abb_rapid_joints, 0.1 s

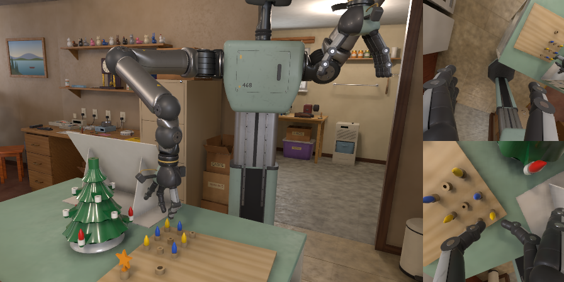R joints 91 48 -118 103 -65 -6 -78, 479 -288 79, -2 -3 -100, -74 -67 3, 27, tips 0 -23 145, 23 101 131, 0 21 147, -23 103 129. L joints 151 24 -133 97 -74 52 -121, 511 195 501, 0 0 -100, 0 -100 0, 126, tips 0 76 145, 23 -74 147, 0 -74 147, -23 -74 147. Torso joints 876. Base. Camera 1304 -84 471, -98 -9 -20, -9 100 2
T_ROB_R: MoveAbsJ [91.1,47.7,-118.3,103.5,-64.9,-5.9,-77.6], vmax, fine, tool0;
T_ROB_R: g_MoveTo 27.0;
T_ROB_R: Set_thumb [0.0,-23.4,145.2];
T_ROB_R: Set_index [23.0,100.6,131.0];
T_ROB_R: Set_middle [0.0,21.3,147.2];
T_ROB_R: Set_ring [-23.0,102.6,129.1];
T_ROB_L: MoveAbsJ [151.3,23.8,-133.0,97.3,-74.0,51.8,-120.7], vmax, fine, tool0;
T_ROB_L: g_MoveTo 126.1;
T_ROB_L: Set_thumb [0.0,75.7,144.9];
T_ROB_L: Set_index [23.0,-74.0,146.6];
T_ROB_L: Set_middle [0.0,-74.0,146.6];
T_ROB_L: Set_ring [-23.0,-74.0,146.6];
Set_torso [875.6];
Set_base [0.0,0.0,0.0];

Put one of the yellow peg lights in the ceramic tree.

T_ROB_R: MoveAbsJ [91.0,47.7,-118.3,103.4,-64.8,-6.0,-77.6], vmax, fine, tool0;
T_ROB_R: g_MoveTo 23.7;
T_ROB_R: Set_thumb [0.0,-21.4,145.2];
T_ROB_R: Set_index [23.0,103.2,128.5];
T_ROB_R: Set_middle [0.0,18.3,147.2];
T_ROB_R: Set_ring [-23.0,102.3,129.2];
Set_base [0.1,-0.1,0.0];
